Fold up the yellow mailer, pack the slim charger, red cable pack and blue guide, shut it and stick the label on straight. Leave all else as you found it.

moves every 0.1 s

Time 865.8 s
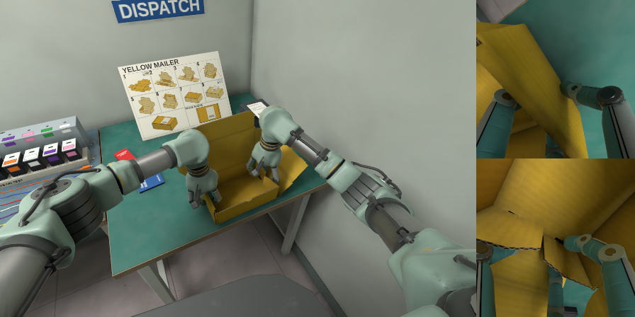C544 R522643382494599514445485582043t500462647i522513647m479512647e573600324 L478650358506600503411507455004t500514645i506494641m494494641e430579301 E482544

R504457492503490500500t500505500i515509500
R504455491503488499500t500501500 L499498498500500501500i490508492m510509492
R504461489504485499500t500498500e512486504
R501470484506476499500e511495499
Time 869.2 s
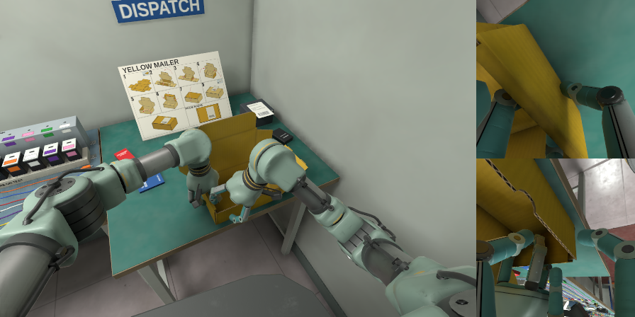C544 R495635345458589517449492415059t500462646i532519647m468519647e572620307 L478650358505600502411505454004t500514645i506494641m494494641e432579302 E482544

R501507499 Lt500484491i490508493m510508493
R501508499 L500498499500500500500
R502508499500499500500 L500499499499500501500
R502509500 L500499499499500502500
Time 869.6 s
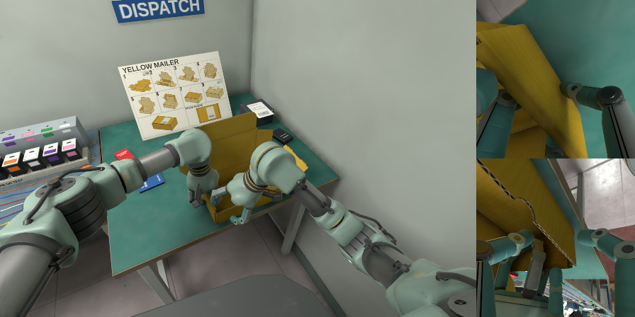C544 R495638345457589516450491414060t500462646i532519647m467519647e573621306 L478650358505600502411505454005t500513645i506493641m494493641e432579302 E482544

R502510500 L500499499498500504500m510510492
R502513500m501499500 L500499499498500504500i490509492
R502515500 L500500499498500504500
R502517500e494509490 L500501499498500504500t500482489i487511489m513511489
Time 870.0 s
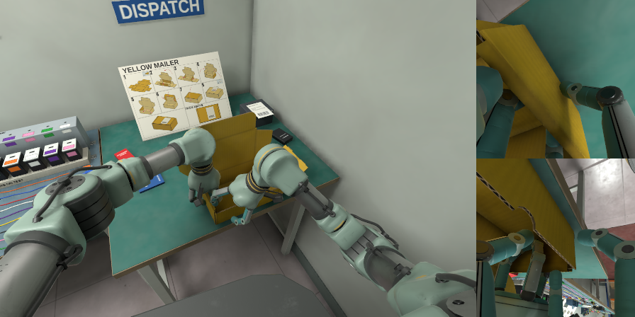C544 R496639346455588516451490413063t500462646i532519647m463522646e573623304 L477650359500600500411500454004t500513645i506493641m494493641e436579303 E482544

R501517501m506496501 L500501499498500504500t500479487i484512487m516512486
R500517501m508495501 L501502499498500504500t500477485i482514484m519514483
R500516501m510493501 Lm518514484
Rm512491501
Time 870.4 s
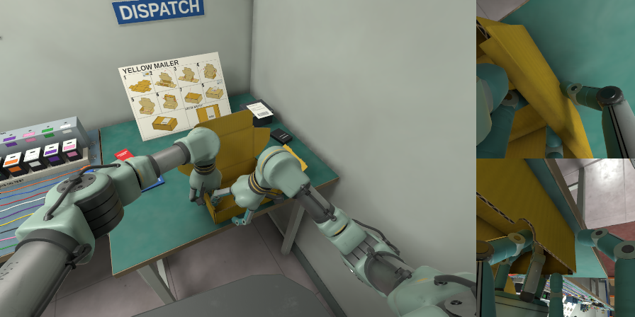C544 R496640347453587516452489413066t500462646i532519647m460524645e573625302 L477651360496600498411496454004t500513644i505494641m495493641e440578304 E482544

R499515500m514490501 Li482514485
Rm515489501
Rm516488501
Rm517487501
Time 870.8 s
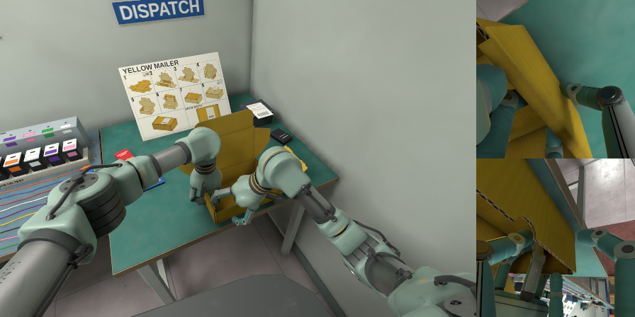C544 R496640347452586516452489413065t500462646i532519647m461524646e573625302 L477651360496600498411495454004t500513644i505493641m495493641e440578304 E482544

Rm518487501
R499518500m519486500
R500520501m520486499
R500522501m521485499
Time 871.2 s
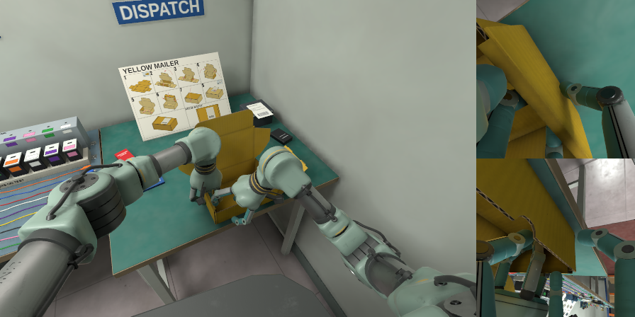C544 R496640347451586516452489413064t500462646i532519647m462523647e573625302 L477651360496600498411495454004t500513644i505493641m495493641e440578305 E482544

R500522501m522484498
R500522500m523483498
R500522500m524482498 Lt500478486
Rm525481497
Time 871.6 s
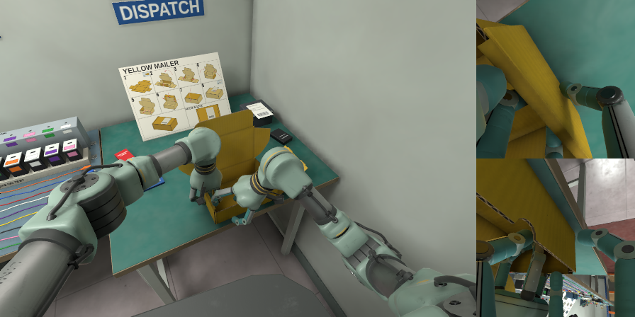C544 R496640347450585516452488413065t500462646i532519647m461523647e573625302 L477651360496600498411495454004t500513644i505493641m495493641e440578305 E482544

Rm526481496
Rm528480496
Rm529479495
R500522501m530479494
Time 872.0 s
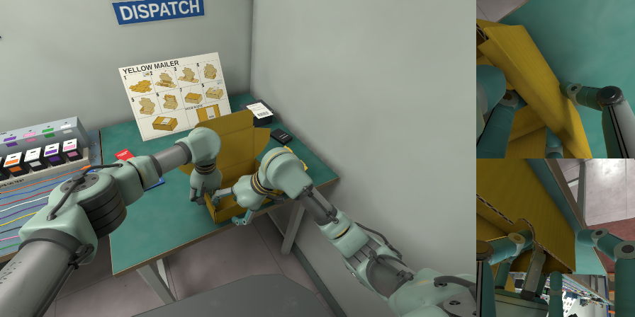C544 R496640347449585516453488413064t500462646i532519647m461523647e574626301 L477651360496600498411495454004t500513644i505493641m495493641e440578305 E482544

R500524501m531478494
R501526501m531478493
R502528501
R502528502m532477492
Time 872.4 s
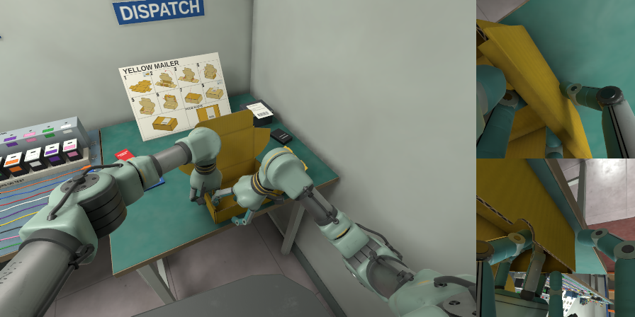C544 R496641347449584516453488413064t500462646i532519647m461523647e574626301 L477651360496600498411495454004t500513644i505493641m494493641e440578305 E482544

R502528502
hold
Rm533477491
Rm533476491
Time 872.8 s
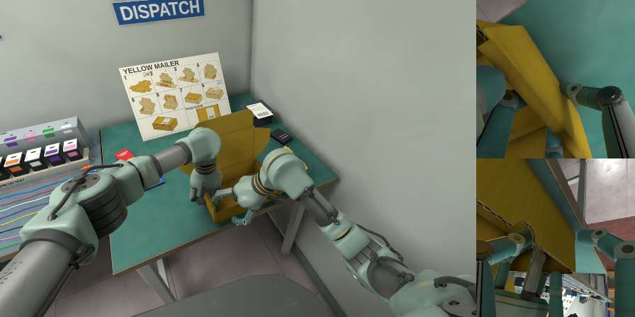C544 R496641348448584516453487413065t500462646i532519647m461523647e574626301 L477651360496600498411495454004t500513644i505493641m494493641e441578305 E482544

hold
Rm533476490
R501525501499502487500
R500517500499502485500m534475490
R498508499499503483500
R498502498498503481500
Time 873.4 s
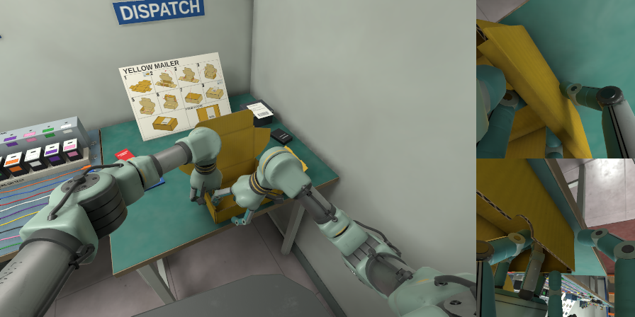C544 R497642347455588516451490413052t500462646i532519647m476511644e574625302 L477651360496600498411495455004t500513644i505493641m495493641e441578305 E482544

R498500499498503481500e485482528
R496487497500502488500m491508504
R499490497500501492500m478517508
R500496497m477517507
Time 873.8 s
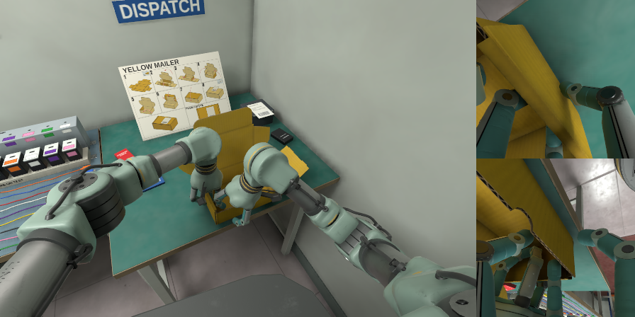C544 R496641345466593516449496414052t500462646i532519647m477512645e571621308 L478651359496600498411495454004t500513644i505493641m495493641e440578303 E482544

R501501499 Lm518514484
R502505499
R502508500
R503510500m498502500
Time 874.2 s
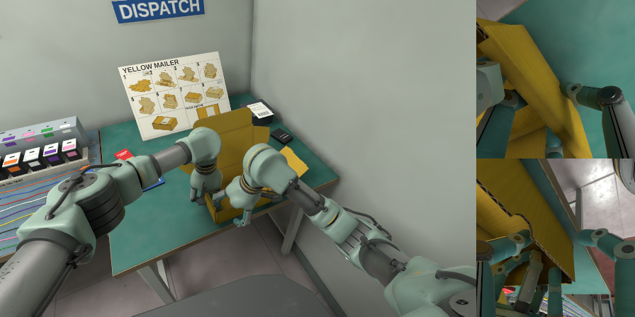C544 R497642345467593515449496414059t500462646i532519647m468517646e571620308 L478651359496600498411495454004t500513644i505493641m495493641e440578303 E482544

R503511500
R503512499
R503512499m499502501
R502512499m500503501
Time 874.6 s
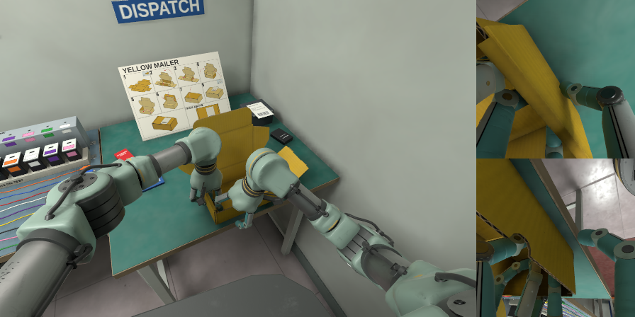C544 R498646346467593515448496414059t500462646i532519647m467518646e571622305 L478651359496600498411495454004t500513644i505493641m495493641e440578303 E482544

R501509500
hold
Rm500502500
R500500499
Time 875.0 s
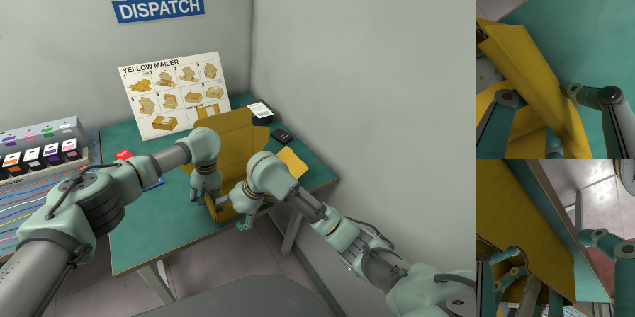C544 R499648346467593515449496414060t500462646i532519647m467520647e572624303 L478651359496600498411495454004t500513644i505493641m495493641e440578303 E482544

R500499499
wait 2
R497484499501500502500m500500499e498497505
R494471499501500505500m500500499e499492511
R492464499501499507500e500491513
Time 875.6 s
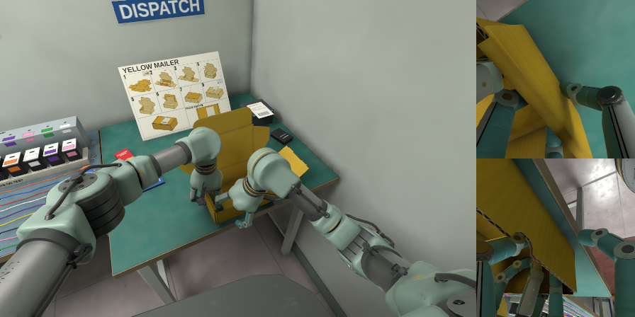C544 R498643346464592516449495414059t500462646i532519647m468519646e572623304 L478651359496600498411495454004t500513644i505493641m495493641e440578303 E482544

R492468498501499508500m499501501e500492510
R493479497501499506500m500500501e499497505
R493488497e497500501
R495497497500499502500m500499500
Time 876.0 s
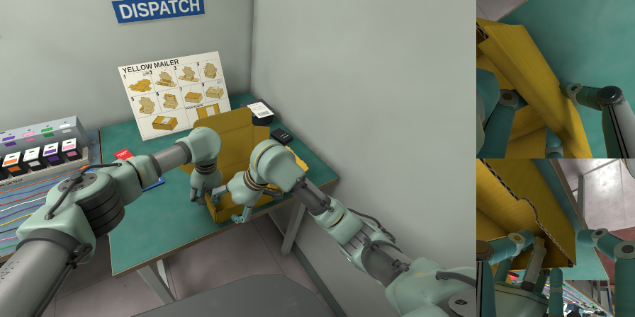C544 R496637346459590516450493414060t500462646i532519647m467520647e572621307 L478651359496600498411495454004t500513644i505493641m495493641e440578303 E482544

R496501497
R499505498500500501500
R500507499
R501510500
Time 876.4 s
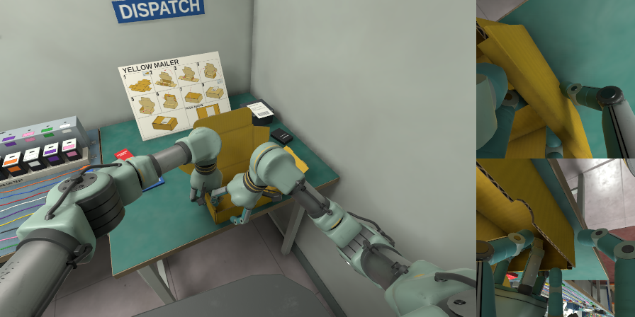C544 R495638345457589516450492414060t500462646i532519647m467519647e572622305 L478651359496600498411495454004t500513644i505493641m495493641e440578303 E482544

R502511500
R503514500
R502516500
R502517501m503498501
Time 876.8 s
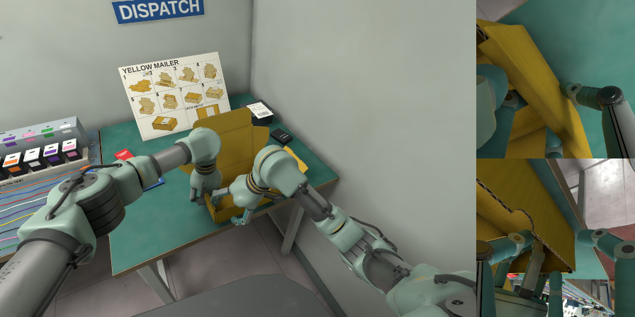C544 R496640346455588517451491414063t500462646i532519647m463522645e572624304 L477651359496600498411495454004t500513644i505493641m495493641e440578304 E482544

R501518501m505496501
Rm507495502
Rm509494502
R499515500m511492503
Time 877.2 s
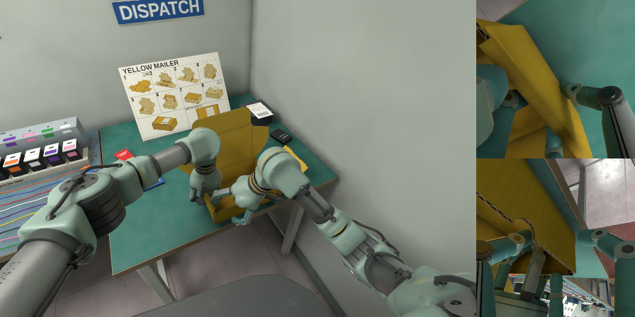C544 R496641347453587517451490413065t500462646i532519647m460524645e573625302 L477651360496600498411495454004t500513644i505493641m495493641e440578304 E482544

Rm513491503
Rm514489502
Rm516487501
Rt500496500i504502500m514487501
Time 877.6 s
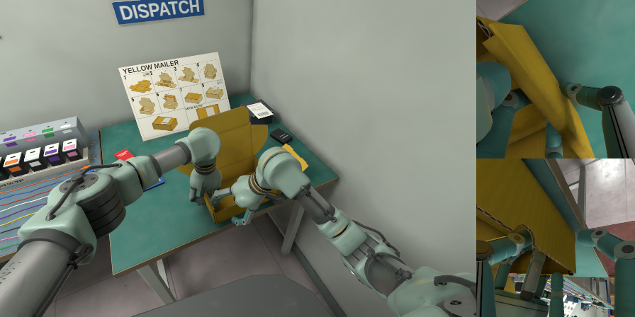C544 R496640347452586516451489413066t500462646i533519647m460525647e573625302 L477651360496600498411495454004t500513644i505493641m495493641e440578304 E482544

R498511499t500488500i511506500m506491502 L500500498500500499500
R496505497m505492502e490498507 L500499498501500497500
R495498497t500492500m505491501e490495511 L500499498502500495500
R494492497m505491501 L500498498502500494500
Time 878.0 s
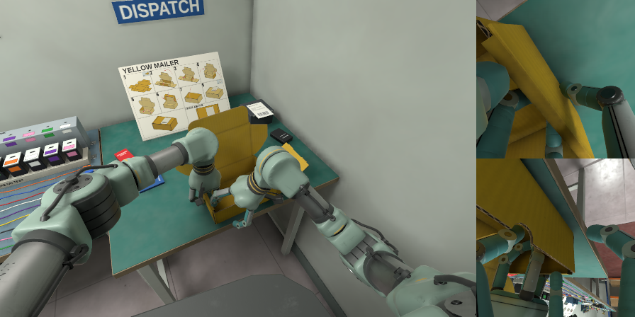C544 R496640346454587516451490413079t500451646i543525647m462522648e572625302 L477651359499600499411498454004t500513644i505493641m495493641e438578304 E482544

R496485497m503493501 L500498498502500495500
R499480496m500497500 L500498498502500496500i483514485
R504473496499501497500m497501500 L500498498502500497500t500484491i489510491m511511491
R509469496498503497500m494506499 Lt500486492i490510492m510510492
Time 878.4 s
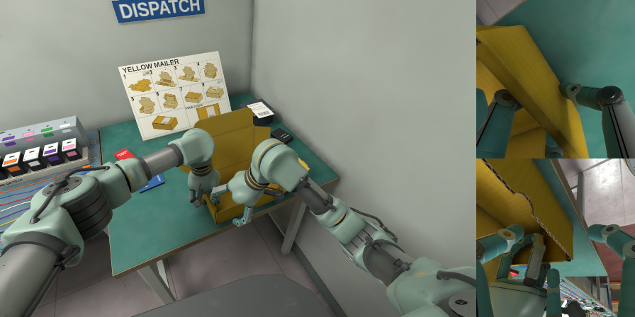C544 R496634344457589516450491414079t500450646i543525647m462518648e573620307 L478651358503600501411503455004t500512644i505493641m494493641e435579302 E482544

R514466500497505497500m494507499e514470527
R520464505496506497500e517466527 L499498498
R527467512495508496500
R533472518495510495500
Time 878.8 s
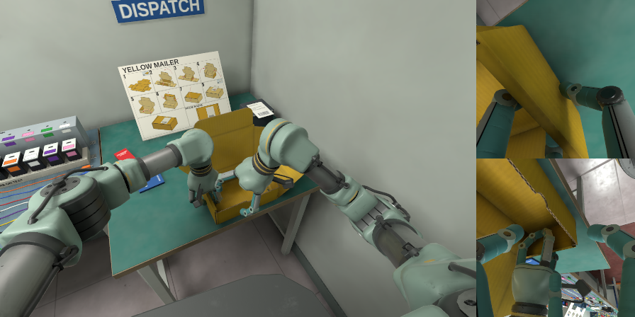C544 R503624347462591515444490418084t500450646i543525647m457524647e578610315 L478651358503600501411504455005t500513644i506493641m494493642e434579302 E482544

R545479531495513493500
R557484544494515491500e528465512
R561487551495515491500e524469509
R558490550495513492500e518475507
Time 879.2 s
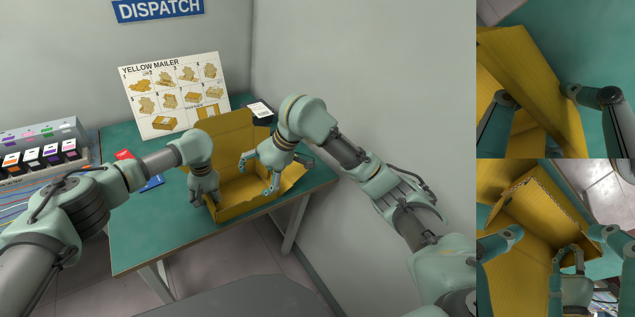C544 R520619360472595514431491428084t500450646i543525647m457524647e588598320 L478651358503600501411503455005t500513644i505493641m494493642e433579302 E482544

R552492546496511493500e512480506
R548493543497510494500e507482507
R546494542498510494500e503484507
R544495540498509494500e499486508
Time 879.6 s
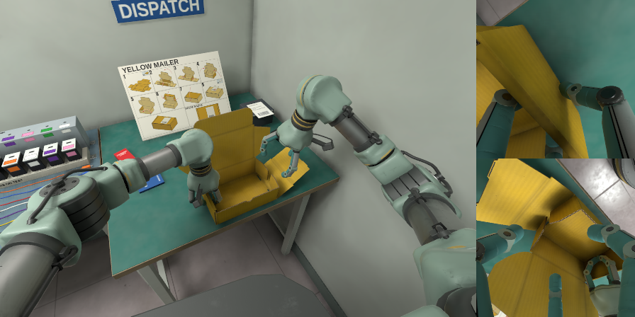C544 R535618374480597513423493437084t500450646i543525647m457524647e592592321 L477651358503600501411504455005t500513644i505493641m494493642e433579302 E482544

R543495539498509494500e495486510
R543495539497509493500e491486511
R544495540497511492500e486484515
R545496542496514491500
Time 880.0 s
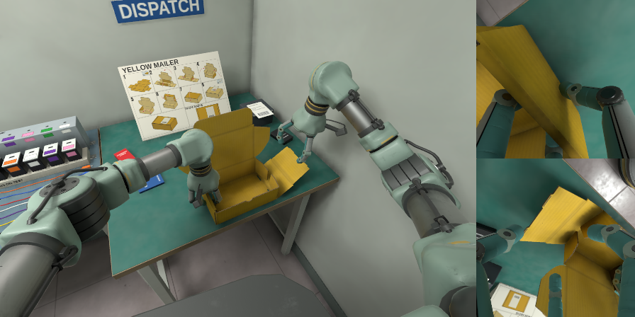C544 R549617387488599511416496445084t500450646i543525647m457524647e590587324 L477651358503600501411503455005t500513644i506493641m494493642e433579302 E482544

R540502537497513492500
R533509530
R524521520499504497500
R516532513
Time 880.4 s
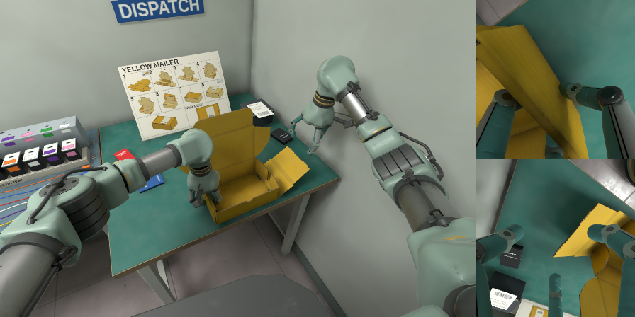C544 R560621397495599509411499454084t500450646i543525647m457524647e585584328 L477651358503600501411504455005t500513644i506493641m494493642e433579302 E482544

R510531506 Lt500486493i489510491m511510491
R505520502501500499500
hold
Li490510492
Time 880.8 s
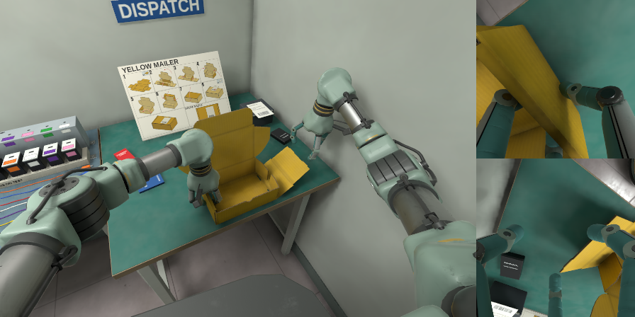C544 R562628399496599509411500454084t500450646i543525647m457524647e584587327 L477650358503600501411503455005t500513644i505493641m494493642e433579301 E482544

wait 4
R499498497
L500499498
hold
hold
R503515496500501500500
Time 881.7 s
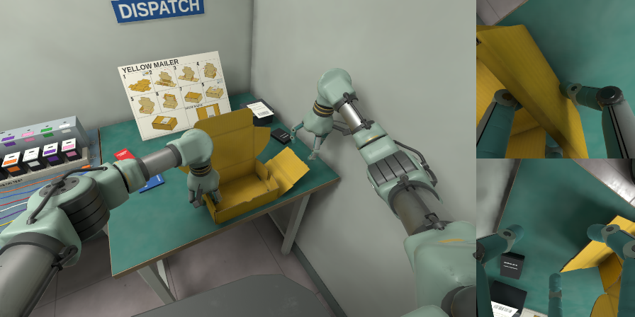C544 R562628398496599510411501454084t500450646i543525647m457524647e584588327 L477651358503600501411503455005t500513644i506493641m494493642e433579302 E482544

R507530494500502500500
R508535493
R504526493500502500500
R495513492 Lt500484491i487511489m513512489
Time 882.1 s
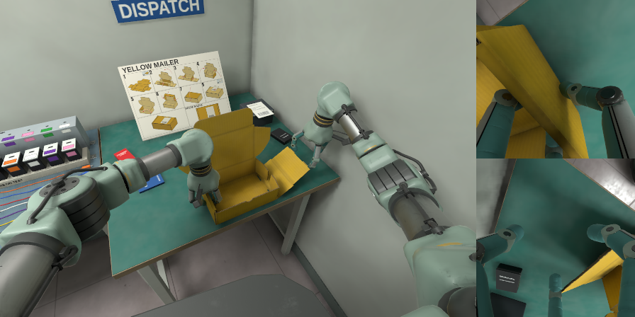C544 R564637397496599509411500455084t500450646i543525647m457524647e585592325 L477651358503600501411503455005t500513644i506493641m494493642e433579302 E482544

R485503489 Lt500481489i484513486m516513486
R478492488 Lt500486493i490510492m510510492
R474484486
R471478485m500503500e493499503 Lt500484491i487511489m513512489
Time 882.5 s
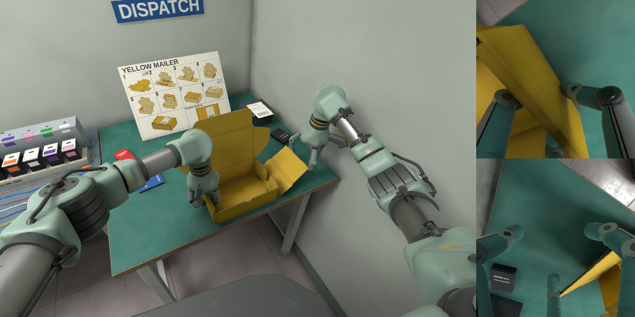C544 R560636395496599510410501456082t500450646i543520647m456521647e585593324 L477651358503600501411503455005t500513645i506493641m494493642e433579302 E482544

R468474484500500500500i501505500m500505500 Lt500481489i484513487m516513486
R465479482i501506500 Lt500478487i482514484m519514483
R465484482i501504500m501505500 Lt500479487
R465489482i500501500
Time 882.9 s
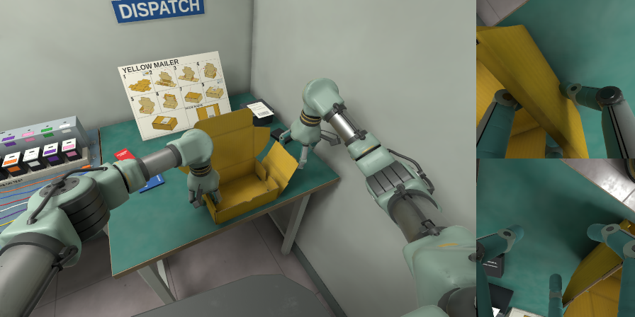C544 R550629390496599510410501456084t500450646i544525647m457526647e584592325 L478651358503600501411504455004t500513644i505493641m495493641e433579302 E482544

R465494481
R466497482 Lt500485491i487511489m513511489
R468499483m499500500 Lt500486492i489511490m512511490
R471499485499500500500m499499500 Lt500483490i486512488m514512488
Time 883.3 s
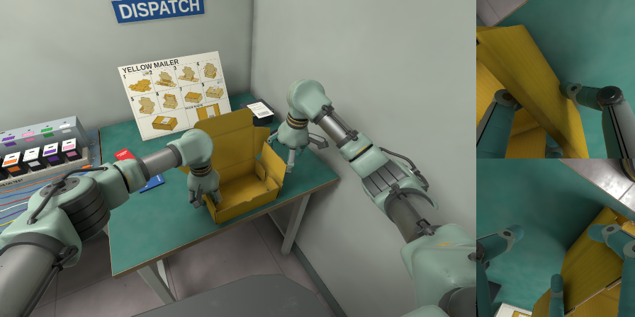C544 R540629385496599510410501456085t500450646i544525647m457527647e582592326 L478651358503600501411503455004t500513644i505493641m495493641e433579302 E482544

R473500486m499498500e484503505 Lt500486493i490510492m510510492
R475500488498500499500e483502505 Lt500485492i489510491m512511490
R476500488497500499500i499500500e482501506 Lt500483490i486512488m515512488
R476500488496500498500 Lt500480488i483513485m517514485
